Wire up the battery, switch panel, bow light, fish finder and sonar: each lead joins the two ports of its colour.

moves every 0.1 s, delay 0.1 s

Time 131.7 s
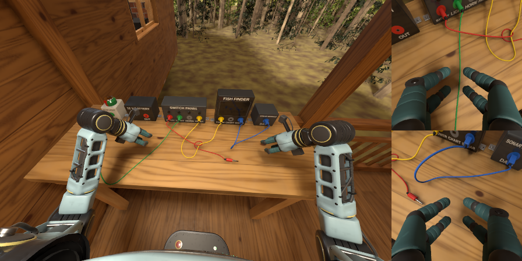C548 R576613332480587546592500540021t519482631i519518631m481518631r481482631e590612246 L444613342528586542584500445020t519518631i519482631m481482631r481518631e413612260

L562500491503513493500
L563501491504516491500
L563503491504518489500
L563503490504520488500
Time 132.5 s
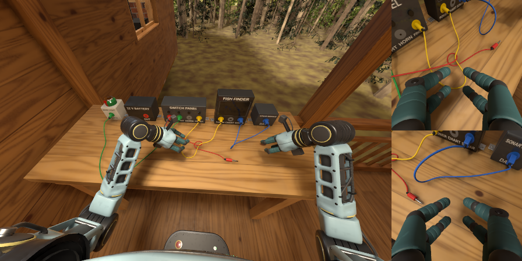C548 R576613332480587546592500540021t519482631i519518631m481518631r481482631e589612246 L484615337557575534559492419020t519518631i519482631m481482631r481518631e426617261

L553506492505520488500
L550506492505520488500
L547507492505520489500
L544508493505519489500
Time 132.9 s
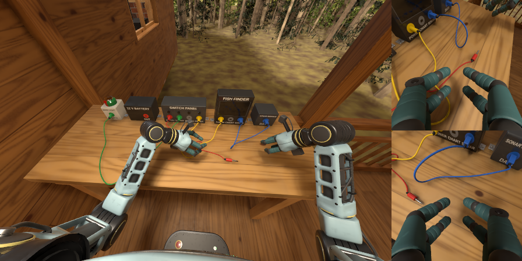C548 R576613332480586546592500540021t519482631i519518631m481518631r481482631e589612246 L505617334574564521534490407020t519518631i519482631m481482631r481518631e432617262

L540508494505519488500
L536508495504519488500
L531508496504520488500
L527508496505519489500
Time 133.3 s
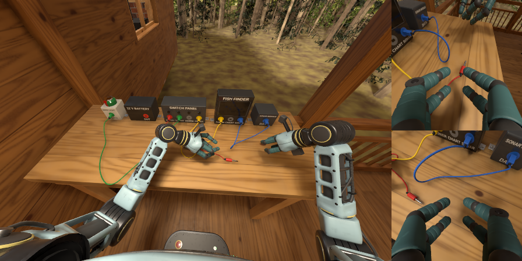C548 R576613332480586546592500540021t519482631i519518631m481518631r481482631e589612246 L519619332585553505511492401020t519518631i519482631m481482631r481518631e438617265

L522509496505518490500
L517508497504517490500
L512510497503514492500
L509509498503511494500
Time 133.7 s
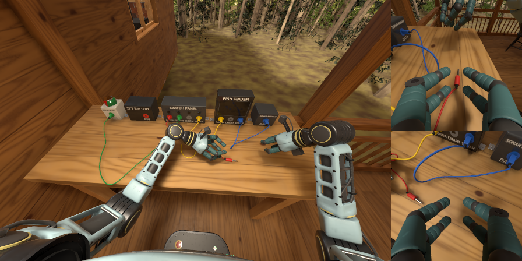C548 R576613332480586546592500540021t519482631i519518631m481518631r481482631e589612245 L527622330590543489489497401020t519518631i519482631m481482631r481518631e442615269

L505507499
L502503499501503498500
hold
hold
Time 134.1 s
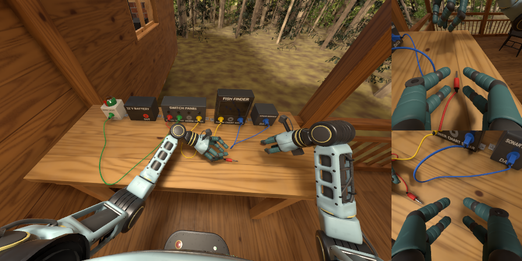C548 R576613332480586546592500540021t519482631i519518631m481518631r481482631e589612245 L529624330590539483481500402020t519518631i519482631m481482631r481518631e445613271

hold
L502505498
L506511498
L509517497
L511520497
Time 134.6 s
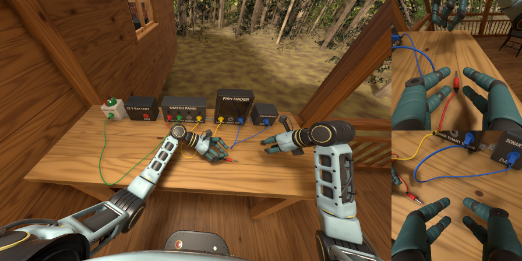C548 R576613332480586546592500540021t519482631i519518631m481518631r481482631e589612245 L530626330591539483481500402020t519518631i519482631m481482631r481518631e445613271

L509520497
L507519498
L504514498
L501511499
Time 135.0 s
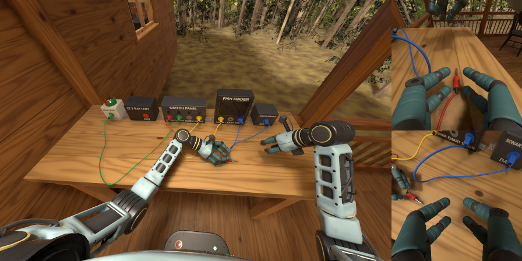C548 R576613332480586546592500540021t519482631i519518631m481518631r481482631e589612245 L533632329591539483481500402020t519518631i519482631m481482631r481518631e447613271

L500506499
hold
hold
hold
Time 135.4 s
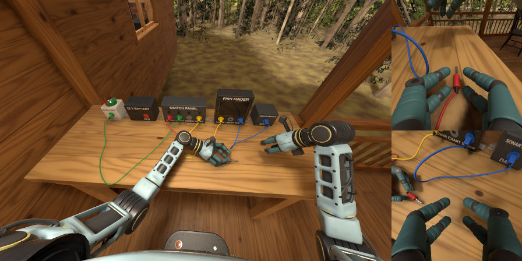C548 R576613332480586546592500540021t519482631i519518631m481518631r481482631e589612246 L535635329591538483481500402020t519518631i519482631m481482631r481518631e448613271

Lt500496500i500505500m500505500r500496500
hold
Lt500496500i500505500r500495500
Lt500496500i500505500m500506500r500494500
Lt500496500i500505500m500506499
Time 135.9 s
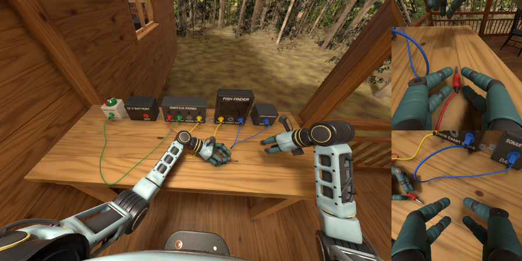C548 R576613332480586546592500540021t519482631i519518631m481518631r481482631e589612246 L535635329591538483481500402013t519514631i519486631m481483632r481518631e448613271

Lt500496500i500505500m500507499r500493499
Lt500496500i500505500m500507499r500493499
Lt500496500i500505500m500507499r500493499
Lt500496500i500504500m500507499r500493499
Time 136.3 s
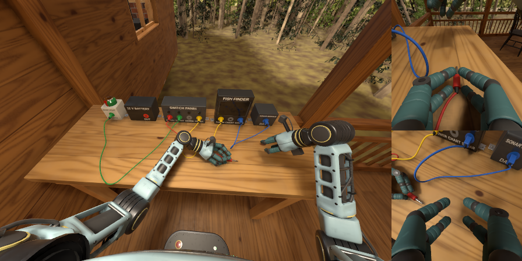C548 R576613332480586546592500540021t519482631i519518631m481518631r481482631e589612246 L535635329591538483481500402001t519509631i519492631m481486632r481515632e448613271

Lt500496500m500507499r500492499
Lm500502499
Lt500494499i500507499r500492498
Lt500495499i500505498m500502499r500496498
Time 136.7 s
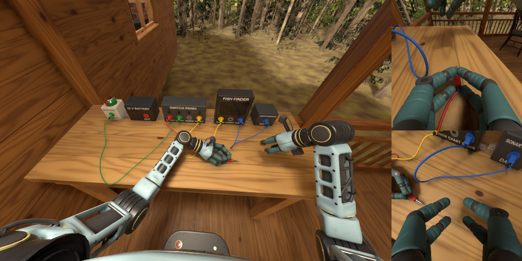C548 R576613332480586546592500540021t519482631i519518631m481518631r481482631e590612246 L535635329591538482481500402000t519506632i519493632m481491632r481514633e448613272

Lt500493497i500512495m500511496r500487495
Li500512494m500512496
hold
L497500501501500501500t500493496i500513494m500509496r500486495
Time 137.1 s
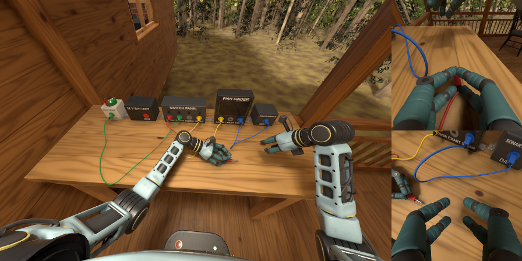C548 R576613332480586546592500540021t519482631i519518631m481518631r481482631e589612246 L535635329591538482481499402000t519505632i519494632m481493631r481513632e448613272

L493493502t500492496i500514493m500510495r500484494
L484485505501496502500t500491496i500515493m500512495r500483494
L473479508501490504500t500490496i500516492m500513494r500483493
L465478509501485507500t500490495i500517491m500515493r500482492
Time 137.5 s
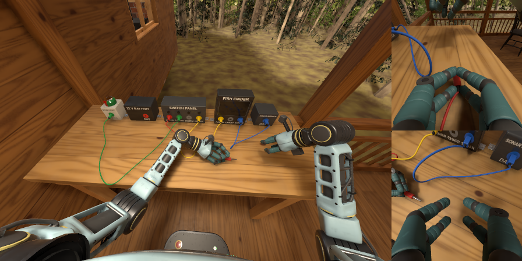C548 R576613332480587546592500540021t519482631i519518631m481518631r481482631e589612245 L532633330590540483482500402000t519505631i519494632m481493631r481512632e446614271

L461481510501481508500t500489494i500518490m500516492r500481491
L459485511500479509500t500488494i500520489m500517491r500480490
L456488513500478509500t500487493i500521488m500518490r500478489
L452489515499478508500i500522488m500519490r500477488
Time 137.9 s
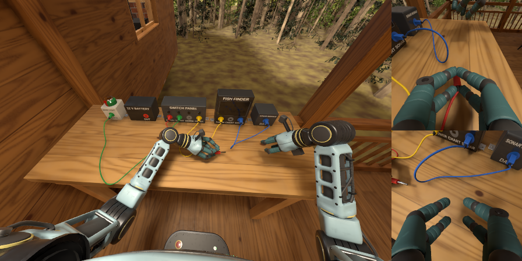C548 R576613332480586546592500540021t519482631i519518631m481518631r481482631e589612246 L520627334588548502502500400000t519505631i519494632m481493631r481512632e438616266

L447490517499478507500t500486493i500523487m500520489r500476488
L444490519499478506500t500485492i500524486m500521488r500475487e481502487
L441492520498477506500i500525485m500522488r500474486
L439493521498477504500t500484491i500526484m500523487r500473485
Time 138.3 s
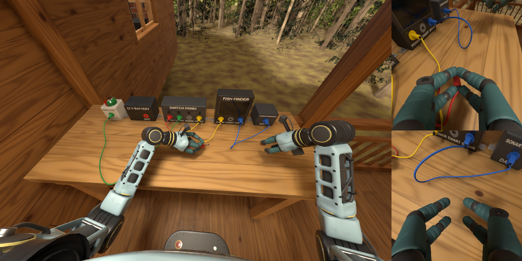C548 R576613332480586546592500540021t519482631i519518631m481518631r481482631e589612246 L501623341579556526531500405000t519505631i519494632m481494631r481511632e430618261

L437494521499477503500t500483491i500527483m500524486r500472484
L436495521499477502500t500482490i500528482m500525485r500471483
L435496522500477501500i500529481m500526484r500470482
L436497522501477500500t500481489i500530480m500527483r500469481
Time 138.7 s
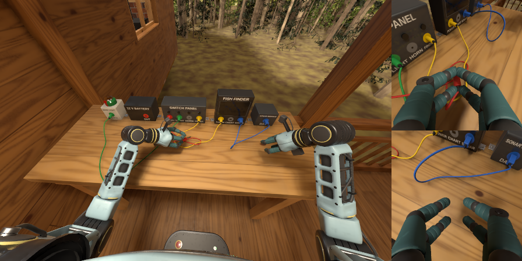C548 R576613332480586546592500540021t519482631i519518631m481518631r481482631e589612246 L479621349567559545556500417000t519504631i519494632m481494631r481511632e424618256

L436498523502477499500t500480488i500531479m500528482r500468480
L437499522503477498500i500532478m500529481r500467479
L439500521504476497500t500479487i500533476m500530480r500466478
L442501520505476497500i500534476m500531479r500465477
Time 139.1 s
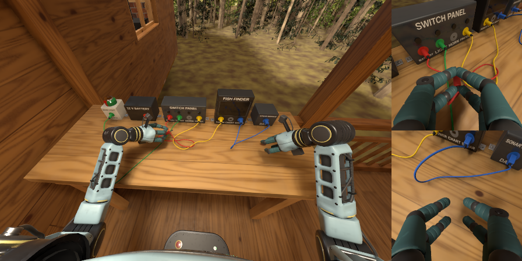C548 R576613332480586546592500540021t519482631i519518631m481518631r481482631e589612246 L460620357556558560573500432000t519504631i519494632m481494630r481511632e420617253

L446502519506477496500t500478486i500535474m500532478r500464476
L450504518507477496500t500477486i500536473m500533477r500463475
L455505517508477497500t500477485i500537472m500533476r500462474
L460506516509478497500t500476484i500537470m500534474r500462472
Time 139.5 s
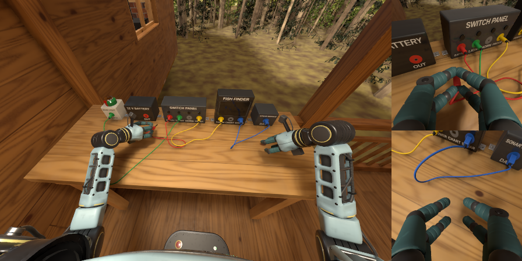C548 R576613332480586546592500540021t519482631i519518631m481518631r481482631e590612246 L439621365537550578590499457000t519504630i519495632m481494630r481511632e421618250

L466506515509479498500i500538469m500535473r500461471
L471508514508482498500t500475483i500539468m500536472r500460470
L477511514506486499500t500474482i500540467m500536471r500460469
L484511512504491499500i500540466m500537470r500459468
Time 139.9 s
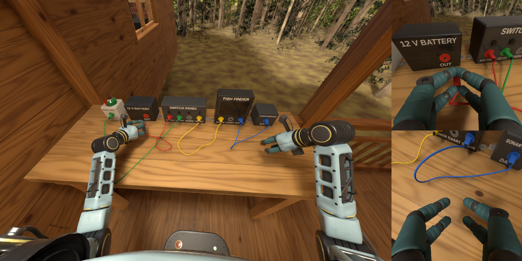C548 R576613332480586546592500540021t519482631i519518631m481518631r481482631e590612246 L427623370519541589598500479000t519504630i519495632m481494630r481510632e426620248

L492507507502495500500
L497503503
hold
hold
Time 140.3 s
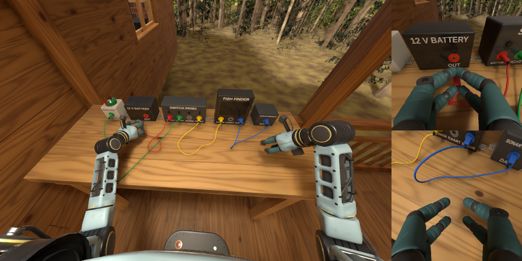C548 R576613332480587546592500540021t519482631i519518631m481518631r481482631e590612246 L423625373514539591599500485000t519504630i519495632m481494630r481510632e429620249

L500500499
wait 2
Lt500502498i500509493m500526483r500472483
Lt500515501i500493499r500472484
Lt500515501
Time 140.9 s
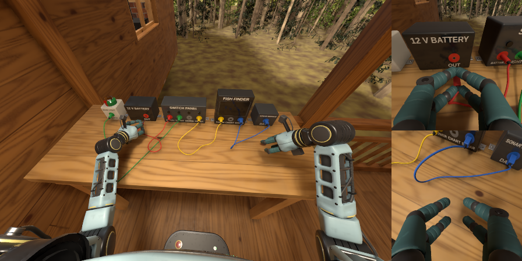C548 R576613332480586546592500540021t519482631i519518631m481518631r481482631e590612246 L423625373514539591599500485000t519505630i519495631m481494630r481511632e429620249

Li500492500
Li500490500
Li500491500m500523486r500479489
hold
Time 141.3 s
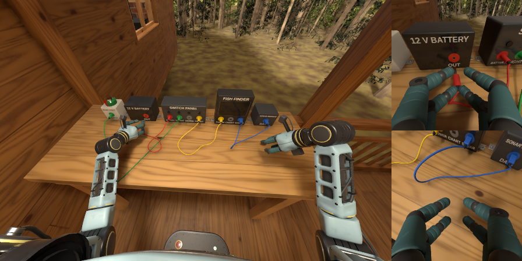C548 R576613332480586546592500540021t519482631i519518631m481518631r481482631e590612246 L423625373514539591599500485015t519519631i519488630m481494630r481511632e429620249

hold
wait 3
L501499499
hold
hold
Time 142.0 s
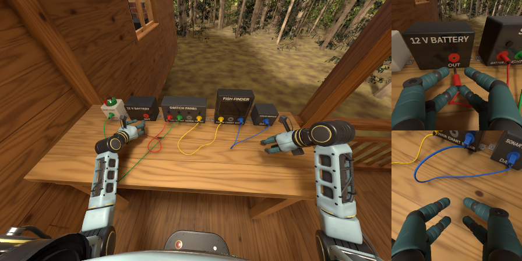C548 R576613332480586546592500540021t519482631i519518631m481518631r481482631e590612246 L423625373514539591599500485024t519520631i519480631m481494630r481512632e429620249

L500499499
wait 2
L499500506503501500500
L498500512506502500500
L498501515507503499500
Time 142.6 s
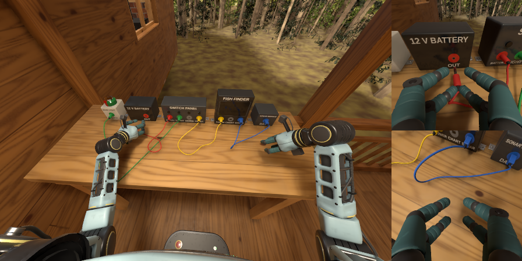C548 R576613332480586546592500540021t519482631i519518631m481518631r481482631e589612246 L424625374514539591599500485024t519520631i519480631m481494630r481512632e429620250

L499501513506503499500
hold
hold
L500499500
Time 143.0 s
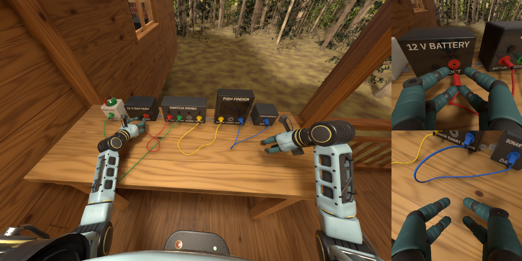C548 R576613332480587546592500540021t519482631i519518631m481518631r481482631e590612245 L423625378517532593598500481024t519520631i519480631m481494630r481512632e426619252

hold
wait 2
L500499500
L500499502501500500500
L500500504
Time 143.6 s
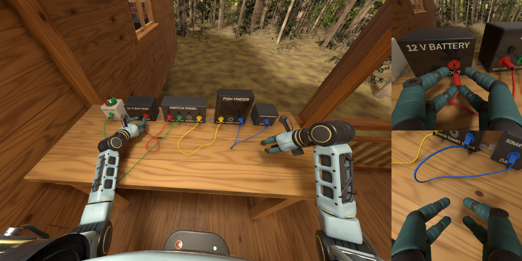C548 R576613332480587546592500540021t519482631i519518631m481518631r481482631e590612246 L423625379518532593598500481024t519520631i519480631m481494630r481512632e426619252

L500500506
L500499506
L500499506
L500500506
